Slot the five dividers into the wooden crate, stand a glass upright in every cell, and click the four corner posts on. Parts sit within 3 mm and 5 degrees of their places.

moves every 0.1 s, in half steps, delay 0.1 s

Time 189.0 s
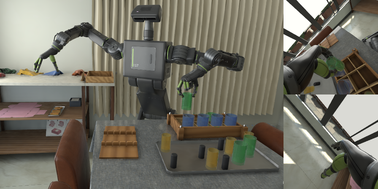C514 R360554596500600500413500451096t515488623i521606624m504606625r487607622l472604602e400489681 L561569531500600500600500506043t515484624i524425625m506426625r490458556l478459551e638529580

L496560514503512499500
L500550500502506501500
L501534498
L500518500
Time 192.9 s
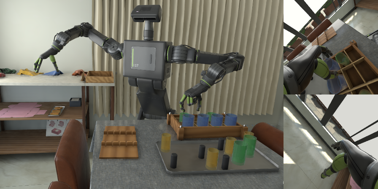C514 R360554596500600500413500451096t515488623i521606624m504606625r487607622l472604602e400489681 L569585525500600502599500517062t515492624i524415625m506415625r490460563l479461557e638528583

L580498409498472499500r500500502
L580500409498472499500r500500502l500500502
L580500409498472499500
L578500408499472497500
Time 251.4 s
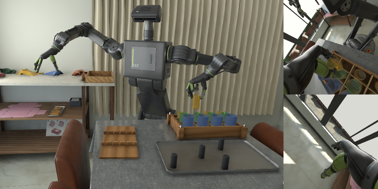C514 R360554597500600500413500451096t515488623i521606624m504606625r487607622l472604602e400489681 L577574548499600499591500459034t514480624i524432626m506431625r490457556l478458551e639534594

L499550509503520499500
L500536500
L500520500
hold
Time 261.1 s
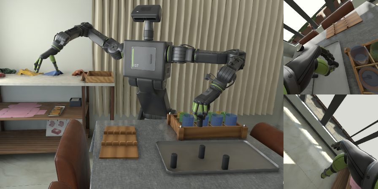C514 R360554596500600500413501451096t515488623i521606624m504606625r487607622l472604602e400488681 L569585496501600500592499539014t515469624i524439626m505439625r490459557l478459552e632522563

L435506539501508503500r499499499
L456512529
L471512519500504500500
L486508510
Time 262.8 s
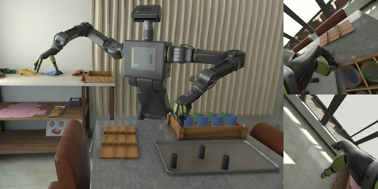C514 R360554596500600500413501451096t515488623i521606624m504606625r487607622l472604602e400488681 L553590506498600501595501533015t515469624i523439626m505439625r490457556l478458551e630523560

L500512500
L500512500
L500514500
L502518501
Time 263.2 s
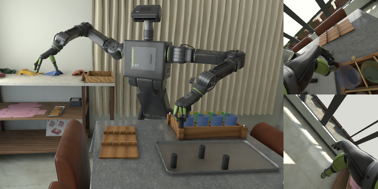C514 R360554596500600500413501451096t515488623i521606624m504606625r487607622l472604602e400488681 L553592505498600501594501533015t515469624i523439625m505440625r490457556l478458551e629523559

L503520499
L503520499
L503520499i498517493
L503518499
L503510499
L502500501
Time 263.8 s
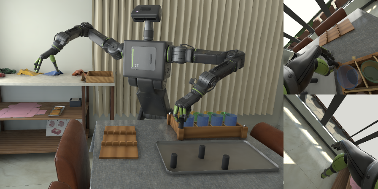C514 R360554597500600500413500451096t515488623i521606624m504606625r487607622l472604602e400488681 L553593505498600500594502533014t515469624i524440625m505440624r490457556l478458551e629523559

L502498501
L500496500
L500494500
hold
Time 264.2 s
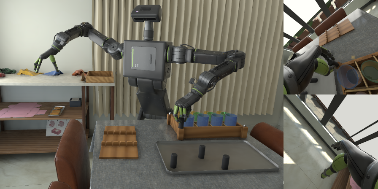C514 R360554596500600500413501451096t515488623i521606624m504606625r487607622l472604602e400488681 L553592505499600501595501533014t515469624i525440625m505440625r490457556l478458551e629523559

hold
L500498500t502483494i498508497m501508496
Lt500499500i500501500m500501500
Lt500502500i500498500m500498500
L500496500t500504500i500496500m499496500
L500484500t500509500i500489500m500490500r500501502l500501502
L503472495t500509500i499489500m501489500r500503503l500500503
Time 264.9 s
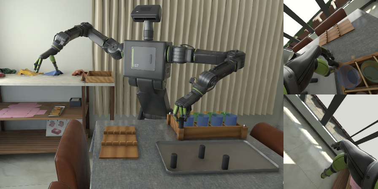C514 R360554596500600500413501451096t515488623i521606624m504606625r487607622l472604602e400488681 L553592505498600501595501533022t515473624i525436625m505436625r490457556l478458551e629523559

L510478473t500505500i499493500m501493500r500502506l500501504
L517492447i499498500m501498500r500501504
L522500424l501502504
L529500410499500497500r500500502
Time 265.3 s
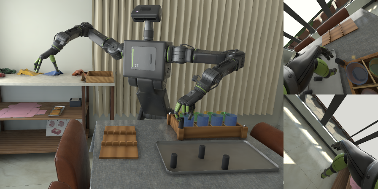C514 R360554596500600500413500451096t515488623i521606624m504606625r487607622l472604602e400488681 L555588498498600501595501533038t515480624i524427625m506427625r490460561l478460556e628523557

L533500400r500500502l501501503
L534502396r500500502e454498442
L531510399r500500502
L529516410r500500502
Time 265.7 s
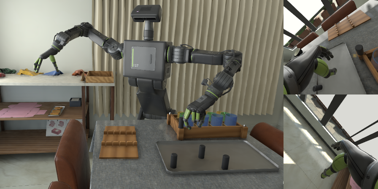C514 R360554596500600500413501451096t515488623i521606624m504606625r487607622l472604602e400488681 L562589476499600501595500533038t515480624i524427625m506427625r490460564l479461559e620523546

L524526430
L519532448497500498500
L512532470
L506528487
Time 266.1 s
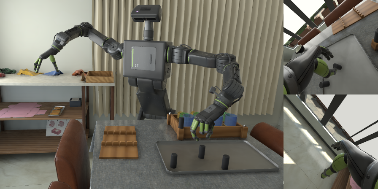C514 R360554596500600501413501451096t515488623i521606624m504606625r487607622l472604602e400488681 L567595462500600501595500532038t515480624i524427625m506427625r490460566l479461559e608527536

L502516497
L503504499
L502498501
hold
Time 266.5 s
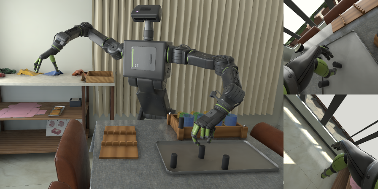C514 R360554596500600500413501451096t515488623i521606624m504606625r487607622l472604602e400488681 L568599461500600500595500532038t515480624i524427625m506427625r490460566l479461559e606529535

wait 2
L502512501
L502524501
L499530502
L500526500
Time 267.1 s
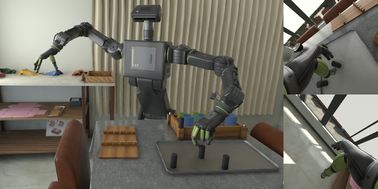C514 R360554596500600500413501451096t515488623i521606624m504606625r487607622l472604602e400488681 L568602461500600500595500532038t515480624i524427625m506427625r490460566l479461559e605530535

L502520501
L499512502
L499506502
hold
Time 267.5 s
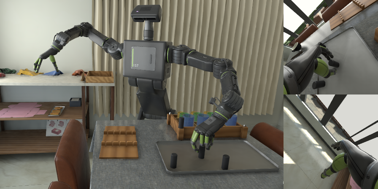C514 R360554596500600500413501451096t515488623i521606624m504606625r487607622l472604602e400488681 L568606461501600500595499532038t515480624i524427625m506427625r490460566l479461559e604533534

L502498501
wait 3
Lt500496500i500505500m500504500
hold
Lt500496500i500506500m500504500
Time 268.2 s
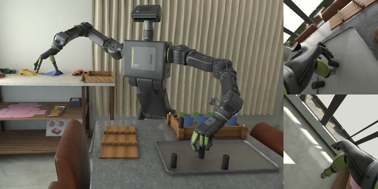C514 R360554596500600500413501451096t515488623i521606624m504606625r487607622l472604602e400488681 L568607461501600500595500532033t515478624i524429626m506429625r490460566l479461559e604533534

Lt500496500i500506500m500504500
Li500506500m500504500
Lt499497500i500506500m500504500
Lt499496500i500506500m500504500
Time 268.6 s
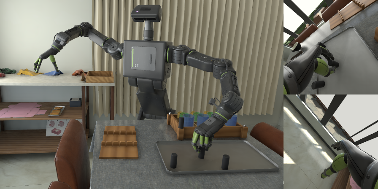C514 R360554596500600500413501451096t515488623i521606624m504606625r487607622l472604602e400488681 L568607461501600500595500532023t515474624i524437626m506435625r490460566l479461559e604533534

Li500506500m500504500
Lt500501500i500500499m500505500
Lm500505500
Lm500502500
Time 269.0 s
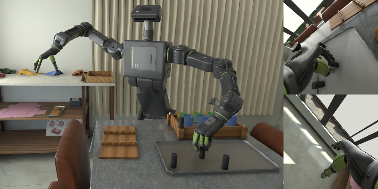C514 R360554596500600500413501451096t515488623i521606624m504606625r487607622l472604602e400488681 L568607461500600500595500532020t514474625i524439626m506440625r490460566l479461559e604533534

Lt502485497i498508499m500503498r500500499l500500499
Lt502476493i498513497m500507496r500500497l501500497
Lt502480494i498511497
L502490501t502478493i498513495m500509496r500500497l501499497
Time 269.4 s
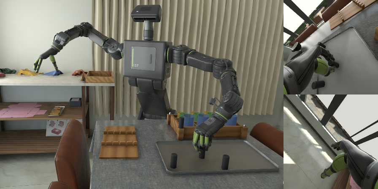C514 R360554596500600500413501451096t515488623i521606624m504606625r487607622l472604602e400488681 L568607461500600500595500532016t514471624i524440626m506440625r490460564l479461557e604533534

L502474501t503476492i497514495m499510495r500500497e506480502
L506454506t503475491i497515494l500500498
L515440514t504474491m499511495r500500497l500500498
L532436528l500500498
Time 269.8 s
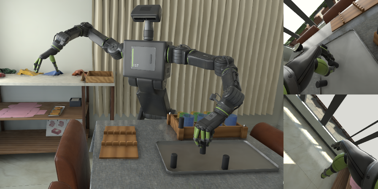C514 R360554596500600501413501451096t515488623i521606624m504606625r487607622l472604602e400488681 L568600461501600500595499532015t513471624i524441626m506441625r490460560l479460555e606530535

L553438543t505473490i497515494r500499497l500499498
L573446561i497516494l500499498
L585460571t505471488i497517493m500512494
L591474577t506468486i496518492m500514493r500499499l500499499
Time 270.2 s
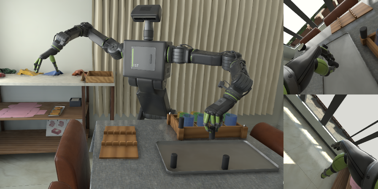C514 R360554596500600500413501451096t515488623i521606624m504606625r487607622l472604602e400488681 L581588472500600500595500533015t513470624i525441626m506441625r490459557l478459552e618524545

L594482579t506467486i495519492
L596490580r499498499
L594496579
L594498579
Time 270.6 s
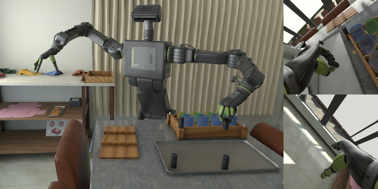C514 R360554596500600500413501451096t515488623i521606624m504606625r487607622l472604602e400488681 L601585489500600499595500533014t514470624i525441626m507441625r490458556l478459551e632523563

Re500502500 L594500579e529506578
L589502576
L580504568
L571504560
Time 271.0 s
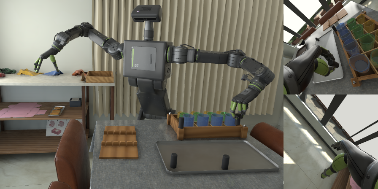C514 R360554596500600500413500451096t515488623i521606624m504606625r487607622l472604602e400489681 L621585506500600499595500533014t514470624i525441626m507441625r490457556l478459551e638523581

L560504548
L546506536t507467486i495520491
L532510525
L517508514
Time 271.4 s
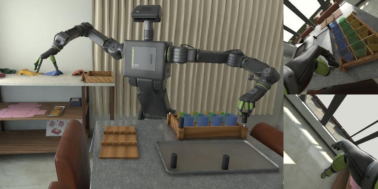C514 R360554596500600500413500451096t515488623i521606624m504606625r487607622l472604602e400489681 L633587516500600500595500532014t514470624i525441626m507441625r490457556l478459551e640523590

L506504506
hold
L500500500
hold
hold
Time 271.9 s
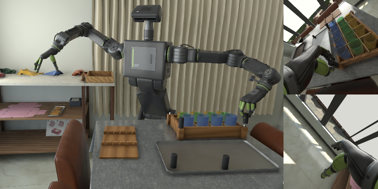C514 R360554596500600500413500451096t515488623i521606624m504606625r487607622l472604602e400489681 L635588517500600500595500532014t514470624i526441626m507441625r490457556l478459551e640523591

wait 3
L497498498
Lt508467486i494521491
hold
hold
L498502496503500502500
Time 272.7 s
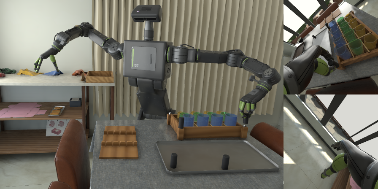C514 R360554596500600500413500451096t515488623i521606624m504606625r487607622l472604602e400489681 L634588517500600500595500532015t518471624i520439626m506442625r490457556l478459551e640523591

L497506493505500503500t499466485i501523490m499511494
L496508495
L498510499t496467486m500509495
L498512499t495467486i504524490
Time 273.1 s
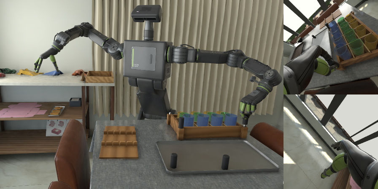C514 R360554596500600500413500451096t515488623i521606624m504606625r487607622l472604602e400489681 L634589516499600502595501532014t522470624i516439626m504444624r490457556l478459551e640523588

L498512499t494467486
L498512499
L498512499t493467486i504525489
L498512499
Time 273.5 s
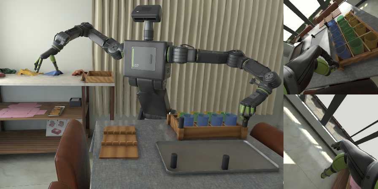C514 R360554596500600500413500451096t515488623i521606624m504606625r487607622l472604602e400489681 L634592517499600502595500532014t520471624i516439626m504443624r490457556l478459551e640524588

L500518500500500500500t492467485i502524489
L501520498t496467486i498521491
Lt507466486i499518493m500514493
L502518494
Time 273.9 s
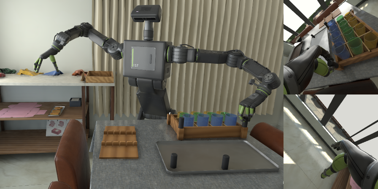C514 R359554597500600500413500451096t515488623i521606624m504606625r487607622l472604602e400489681 L634593517498600502594501533015t511472624i520441625m505441624r490457556l478459551e640524587

L502516494
L500508496
L501500498
L499496497
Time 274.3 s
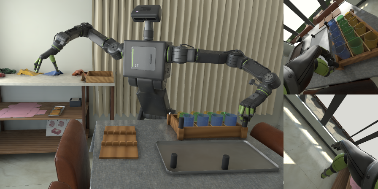C514 R360554597500600500413500451096t515488623i521606624m504606625r487607622l472604602e399489681 L634593517499600502594501533015t514472624i523442625m505442624r490457556l478459551e640524587

L499494497
hold
hold
Lt503474491i498515495m500510495
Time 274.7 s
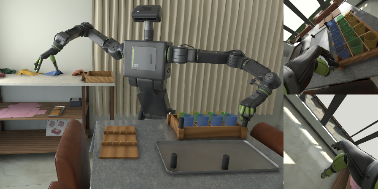C514 R360554596500600500413500451096t515488623i521606624m504606625r487607622l472604602e400489681 L634592517498600502595501532015t514471624i523441626m505442624r490457556l478459551e640524588

L498498499500500500500t501491498i499505499m500504499
Lt500501500i500499500m500499500
L498496499t500503500i499497500m500496500
L498480499t500504500i500495500m500495500
L498464496500498500500t500510500i500486499m500487501r500500503l500501502
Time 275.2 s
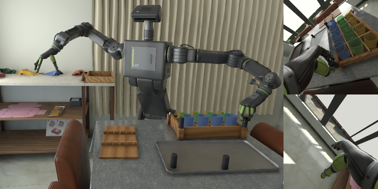C514 R360554596500600500413500451096t515488623i521606624m504606625r487607622l472604602e400489681 L634592517498600502595501533019t514474624i524439626m505440624r490457556l478459551e640524588

L489456484500490500500t501507500i500489499m501489501r500501504l501502505
L476456468501482498500t501502500r500502507l500501503
L458472440501480498500i500499500l500500502
L442488413500478500500r500499503l500500502
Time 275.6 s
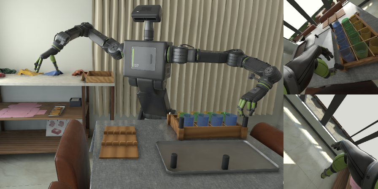C514 R360554596500600500413500451096t515488623i521606624m504606625r487607622l472604602e400489681 L632584513498600502592501539039t515481624i524427625m506428625r490459561l478460555e640523589

L431498396498478499500r500500502
L429500393498478499500r500500502
L427500391498478499500l501500502
L427498391498476499500r500501501
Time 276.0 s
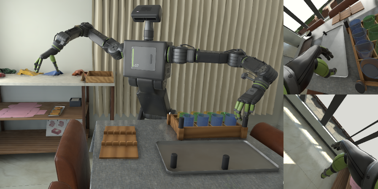C514 R360554596500600500413500451096t515488623i521606624m504606625r487607622l472604602e400489681 L618583493499600502585500553038t515480624i524427625m506427625r490459565l478460557e636522575

L427500391498476499500
Re500500500 L429504393498478499500l500500501e447498412
L429510393499478497500l500501501
L430512394497476498500
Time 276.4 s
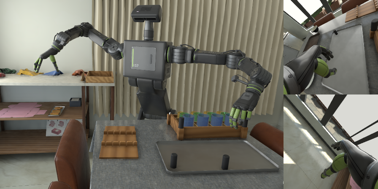C514 R360554596500600500413500451096t515488623i521606624m504606625r487607622l472604602e400489681 L603584470499600502575500567038t515480624i524427625m506427625r490460566l479460559e627523556

L436526404497478498500
L444532414497478498500
L457542434499478497500
L470546454499478497500
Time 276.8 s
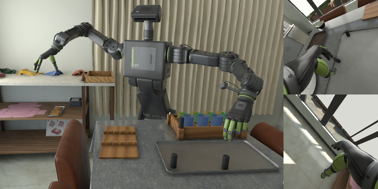C514 R360554596500600501413501451096t515488623i521606624m504606625r487607622l472604602e400489681 L589589448499600501563500578038t515480624i524427625m506427625r490460566l478461560e611525538

L486542474497482498500
L495532490497488498500
L501518498
L502506501
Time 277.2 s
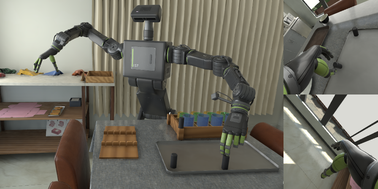C514 R360554596500600501413501451096t515488623i521606624m504606625r487607622l472604602e400489681 L585598442501600501552499585038t515480624i524427625m506427625r490460566l478461560e603530533

hold
hold
hold
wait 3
L502498504
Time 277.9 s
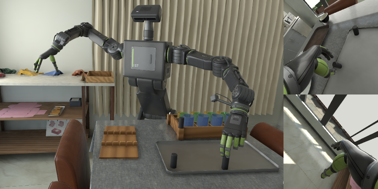C514 R360554596500600501413501451096t515488623i521606624m504606625r487607622l472604602e400489681 L585599442501600500552499586038t515480624i524427625m506427625r490460566l478461560e602530533

hold
hold
hold
L502510501e493500496
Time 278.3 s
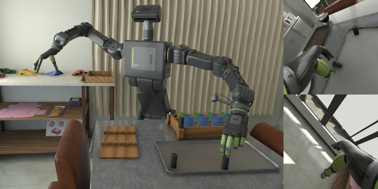C514 R360554596500600501413501451096t515488623i521606624m504606625r487607622l472604602e400489681 L585599442501600500552499586038t515480624i524427625m506427625r490460566l478461560e603530533

L503524502
L502528501
L499528502
L501520503
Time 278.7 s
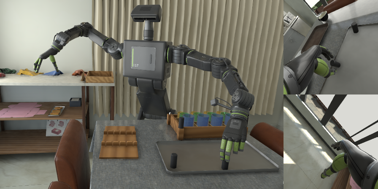C514 R360554596500600501413501451096t515488623i521606624m504606625r487607622l472604602e400488681 L585604442501600500552499586038t515480624i524427625m506427625r490460566l478461560e601532532

L501512503
hold
L500500500
hold
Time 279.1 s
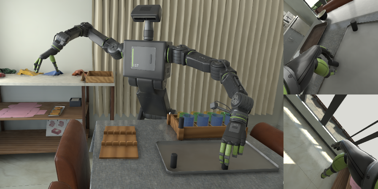C514 R360554596500600501413501451096t515488623i521606624m504606625r487607622l472604602e400488681 L585607442501600500552499586038t515480624i524427625m506427625r490460566l478461560e600534532

hold
Lt500495500i500505500m500505500
hold
Lt500495500i500505500m500505500
Lt500496500i500505500m500505500
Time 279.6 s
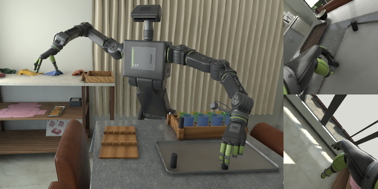C514 R360554596500600501413501451096t515488623i521606624m504606625r487607622l472604602e400488681 L585607442501600500552499586030t515476624i524431625m506431625r490460566l478461560e600534532

Lt500496500i500505500m501505500
Lt500496500i500505500m501505500
Lt500496500i500506500m500505500
Lt500501500i500501500m500506500
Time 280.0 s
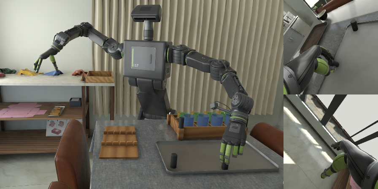C514 R360554596500600501413501451096t515488623i521606624m504606625r487607622l472604602e400488681 L585607442501600500552499586020t515472625i524436626m507437626r490460566l478461560e600534532

L501498503t500492498i499504499m500503498
Lt502478492i498509496m499508495r500499498l501499498
Lt504466486i498515494m499513493r500500497
Lt504466485i498517493m499515492r500500497l501499497
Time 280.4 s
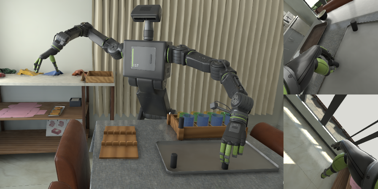C514 R360554596500600501413501451096t515488623i521606624m504606625r487607622l472604602e400488681 L585607442501600500552499586017t515470624i524438625m506439625r490460565l479461559e600534532

L502494501i497518493m499516492r500500497
L502480501500504500500r500500497l500500498
L502462504500510500500t505468486r500500497l500500498
L503442509500518500500r500500497l500500498
